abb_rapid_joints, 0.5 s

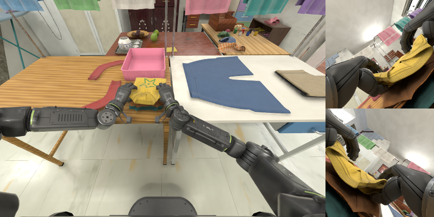R joints 41 25 -63 108 -32 -47 74, 591 18 851, 77 28 -58, 54 20 82, 32, tips 13 17 104, 18 62 106, 4 60 105, -12 61 103, -23 64 92. L joints 90 53 -122 115 138 54 -51, 590 144 852, 77 -28 -57, -54 19 -82, 32, tips 13 -17 104, 18 -62 105, 3 -61 105, -12 -61 103, -23 -63 92. Torso joints 577. Base. Head 0 48. Camera 132 1 1246, 67 0 -75, 0 -100 0
T_ROB_R: MoveAbsJ [41.3,25.3,-62.7,107.6,-32.1,-47.5,74.3], vmax, fine, tool0;
T_ROB_R: g_MoveTo 32.0;
T_ROB_R: Set_thumb [12.8,16.7,104.3];
T_ROB_R: Set_index [17.9,62.0,105.6];
T_ROB_R: Set_middle [3.6,60.5,105.3];
T_ROB_R: Set_ring [-11.7,60.9,102.9];
T_ROB_R: Set_little [-23.1,64.2,92.4];
T_ROB_L: MoveAbsJ [89.9,53.1,-122.0,114.8,137.9,53.6,-51.1], vmax, fine, tool0;
T_ROB_L: g_MoveTo 32.3;
T_ROB_L: Set_thumb [12.5,-16.6,104.2];
T_ROB_L: Set_index [17.7,-62.2,105.1];
T_ROB_L: Set_middle [3.4,-60.7,105.4];
T_ROB_L: Set_ring [-11.9,-60.8,102.7];
T_ROB_L: Set_little [-23.0,-63.4,92.1];
Set_torso [577.4];
Set_base [0.0,0.0,0.0];
Set_head [0.0,48.1];

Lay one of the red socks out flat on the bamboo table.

T_ROB_R: MoveAbsJ [42.2,25.2,-62.5,107.7,-30.5,-47.9,73.4], vmax, fine, tool0;
T_ROB_R: g_MoveTo 34.5;
T_ROB_R: Set_thumb [12.9,15.2,104.5];
T_ROB_R: Set_index [17.4,63.2,105.2];
T_ROB_R: Set_middle [3.6,62.5,105.3];
T_ROB_R: Set_ring [-10.5,63.3,102.2];
T_ROB_R: Set_little [-23.3,65.8,92.1];
T_ROB_L: MoveAbsJ [90.8,53.0,-121.6,114.9,139.1,53.1,-51.7], vmax, fine, tool0;
T_ROB_L: g_MoveTo 35.3;
T_ROB_L: Set_thumb [12.0,-15.3,104.3];
T_ROB_L: Set_index [17.6,-62.6,105.0];
T_ROB_L: Set_middle [3.3,-63.3,104.7];
T_ROB_L: Set_ring [-10.9,-62.8,102.5];
T_ROB_L: Set_little [-22.9,-64.5,92.1];
